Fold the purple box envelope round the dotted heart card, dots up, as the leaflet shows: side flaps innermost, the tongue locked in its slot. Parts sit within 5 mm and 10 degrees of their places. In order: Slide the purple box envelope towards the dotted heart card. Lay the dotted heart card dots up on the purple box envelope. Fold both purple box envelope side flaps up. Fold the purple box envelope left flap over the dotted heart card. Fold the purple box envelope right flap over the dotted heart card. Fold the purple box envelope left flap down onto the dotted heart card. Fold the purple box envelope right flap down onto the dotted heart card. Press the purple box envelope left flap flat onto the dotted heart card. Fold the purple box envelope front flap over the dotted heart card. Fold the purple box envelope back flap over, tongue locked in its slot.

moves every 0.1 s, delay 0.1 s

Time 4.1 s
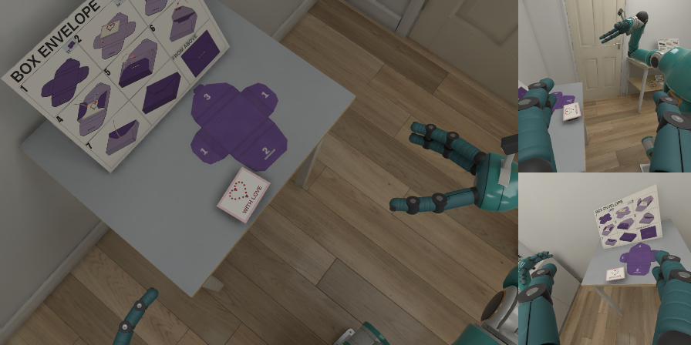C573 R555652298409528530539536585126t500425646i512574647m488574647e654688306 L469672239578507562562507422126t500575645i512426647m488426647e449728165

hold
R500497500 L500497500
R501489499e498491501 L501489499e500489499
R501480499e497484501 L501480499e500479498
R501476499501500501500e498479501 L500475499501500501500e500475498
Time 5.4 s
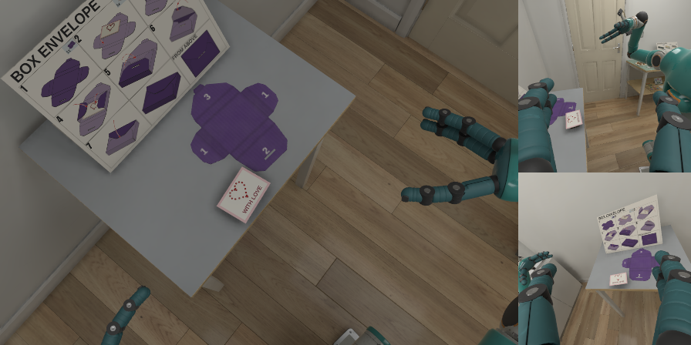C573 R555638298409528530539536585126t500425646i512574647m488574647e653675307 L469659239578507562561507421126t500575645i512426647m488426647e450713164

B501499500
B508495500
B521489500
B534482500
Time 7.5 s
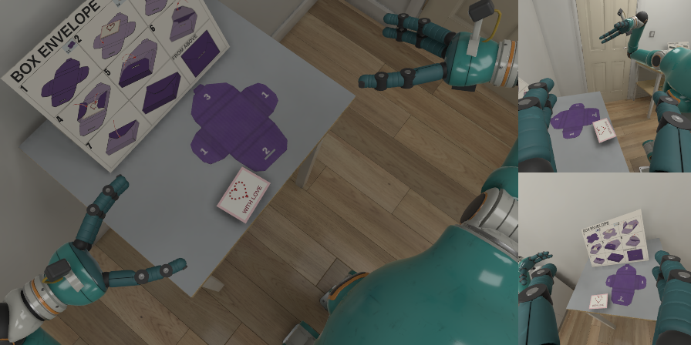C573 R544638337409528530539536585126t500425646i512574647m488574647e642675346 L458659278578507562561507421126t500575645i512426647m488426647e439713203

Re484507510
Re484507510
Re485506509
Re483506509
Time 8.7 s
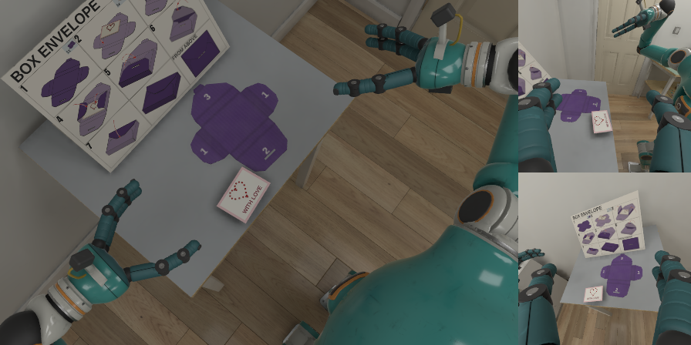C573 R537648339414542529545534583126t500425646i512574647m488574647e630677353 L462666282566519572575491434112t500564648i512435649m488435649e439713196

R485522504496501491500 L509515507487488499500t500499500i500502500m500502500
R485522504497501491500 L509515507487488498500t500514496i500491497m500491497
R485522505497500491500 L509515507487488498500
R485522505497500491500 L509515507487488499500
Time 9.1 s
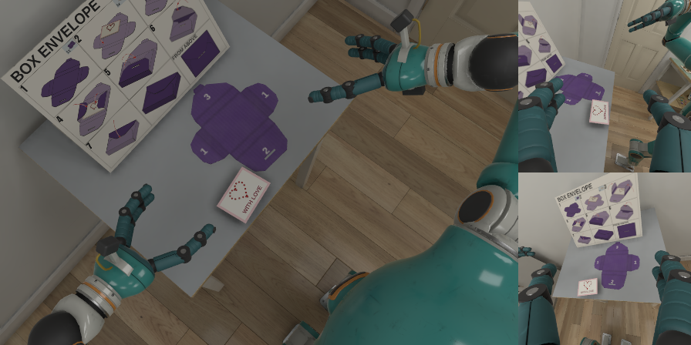C573 R530659341421555527550532581126t500425646i512574647m488574647e632670352 L466673285553533578585478452113t500565647i512435648m488435648e437709189

R485521504497501491500 L509515508487488499500i500497499m500497499
R486518503497501493500e501466493 L508513507489490499500
R490514503498500495500e500477495 L506509505492492499500
R493512504498500496500e497484497 L505508504493494499500
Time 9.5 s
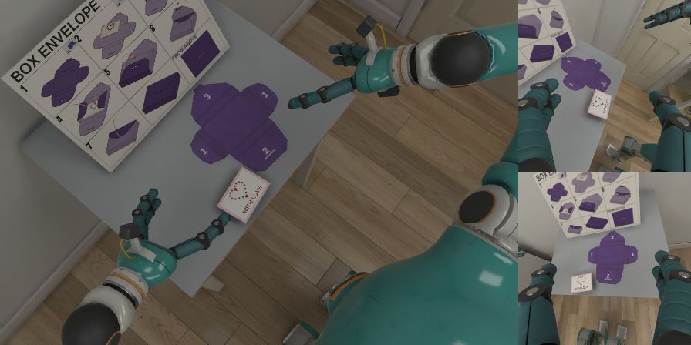C573 R524668343429566525554529579126t500425646i512574647m488574647e633655349 L469680288541546579591469471121t500570646i512432647m488432647e434702187

R493510504498500496500e492490502 L504507504493494499500
R490513503497500494500e480505513 L506510505492493499500
R487519504497501492500 L508513507489490499500
R484523505497501491500 L508515508487488499500
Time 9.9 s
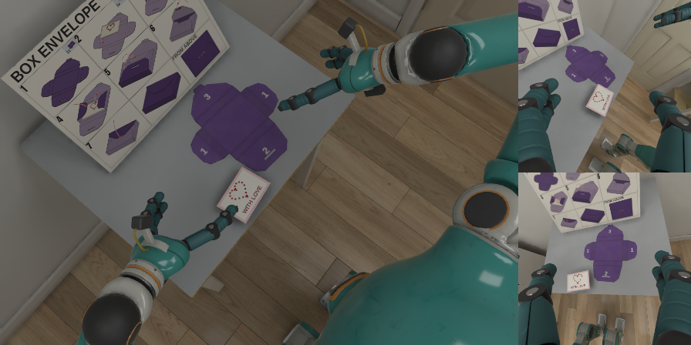C573 R520674344435573522557527578126t500425646i512574647m488574647e629652351 L472684290533555576592465485121t500570646i512431647m488432647e432698189

R484523505497501491500 L508514508487488499500
R485523504497500491500 L509515508487489499500
R484522504497500491500 L509515508487488499500
R484522505497501491500 L509515508487488499500
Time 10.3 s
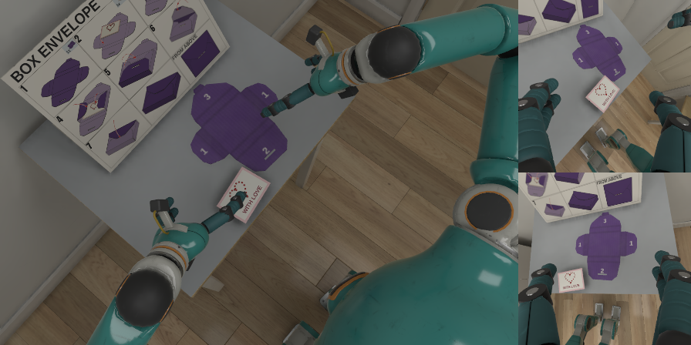C573 R513684346446582519561523576126t500425646i512574647m488574647e613662359 L475691294521570569593463509121t500570646i512431647m488431647e429691199

R484523505497501491500 L509515508487488498500
R485523504497501491500 L509514509487488498500
R485523504497501491500 L509514509487488499500
R484522505497500491500 L509515508487488499500
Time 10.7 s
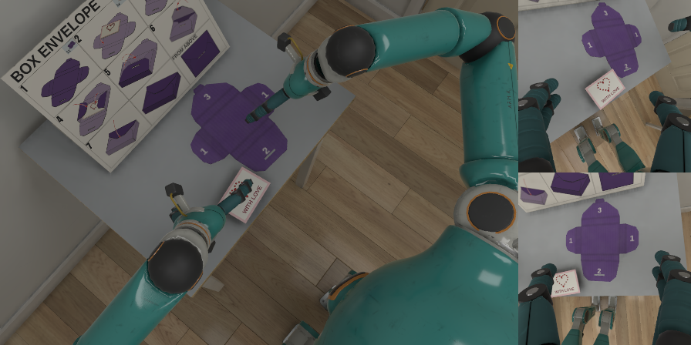C573 R507694348459590515565517574126t500425646i512574647m488574647e599668362 L479698297511582556588465533121t500570646i512431647m488431647e430687213

R484522505497500491500 L509515508487488499500
R484522505497501491500 L509515509487489499500
R484523505497501491500 L509515509487489499500e508488526
R484523505497501491500 L509515509488488499500e507482523
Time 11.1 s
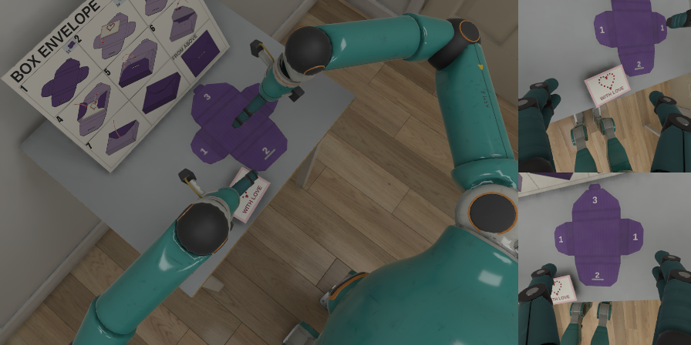C573 R500704350472595510567512573126t500425646i512574647m488574647e586672363 L483705301504592540579473555121t500570646i512431647m488431647e434685227

R484522504497500492500 L509515509488488498500e508482522
R485523504496500492500 L509516509487488498500e510484523
R485522505497501491500 L509515509487489499500e511484523
R484523505497501491500 L508516509487489499500e513490523
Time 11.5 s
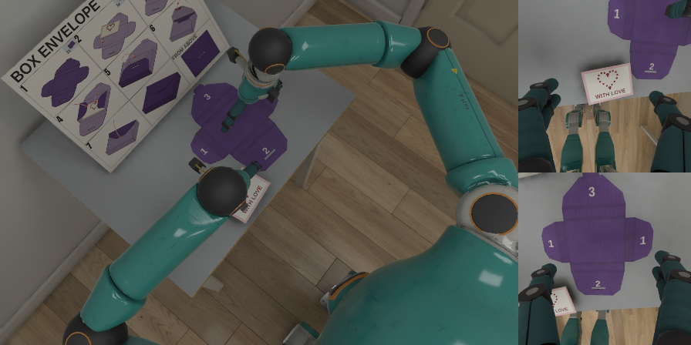C573 R493715352485599505569507572126t500425646i512574647m488574647e575676361 L487712304500598521567485573121t500570646i512431647m488431647e437677238

R483522505497500491500 L508515509487488498500e514494522
R486519505498500493500 L507513508489490498500e513494519
R490515503498501495500 L506510506492492499500e509494513
R494508502499501497500 L504506503496495500500e506495508
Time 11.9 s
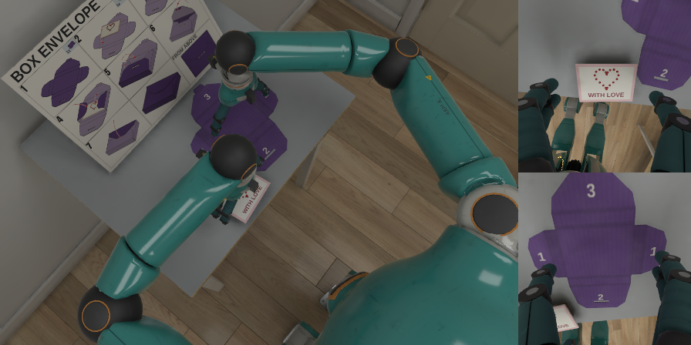C573 R487724354498600501570501572126t500425646i512574647m488574647e563679357 L490719307500600503554498584121t500570646i512431647m488431647e443673247

R498503501
L500500500
hold
R500500500 Lt500499500
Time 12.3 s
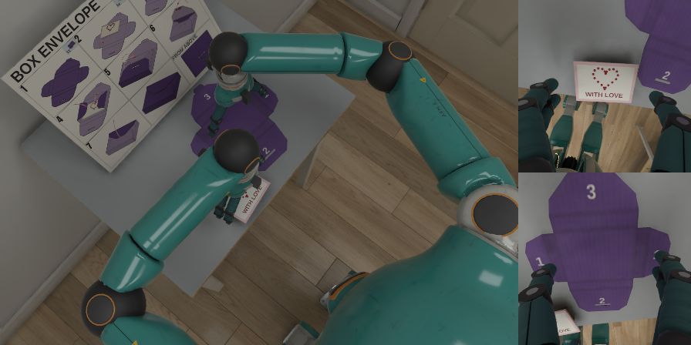C573 R486725354500600500570500571126t500425646i512574647m488574647e560679356 L491720308499600500551500586121t500570646i512431647m488431647e445672249

R500502499 L500504500499500499500t500497500i500501500m500501500
R500505498500499500500 L501509500t500494501i500504501m500504501
R499508497 L501515500t500499500i500501500m500501500
R499510497500499501500 L501519500t500497501i500503501m500503501
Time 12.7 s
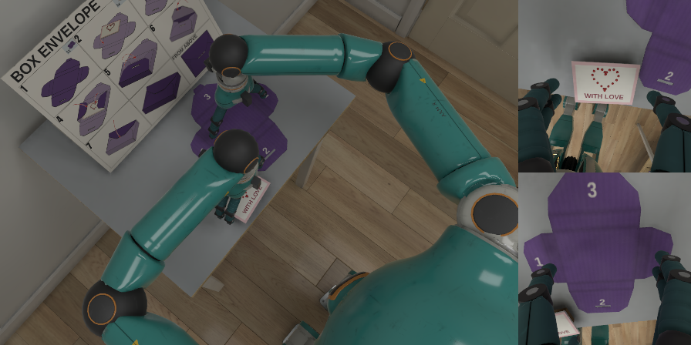C573 R486727354500600500569500572126t500425646i512574647m488574647e560680356 L491723308500600499551500586115t500566646i512433647m488433647e445673249

R500511497 L500519500t500500499i500502499m500502499
R500511499 L500515500t500499500i500501500m500501500
R500510500 L500509500t500499499i500501499m500501499
R500508500 Lt500497500i500504500m500504500
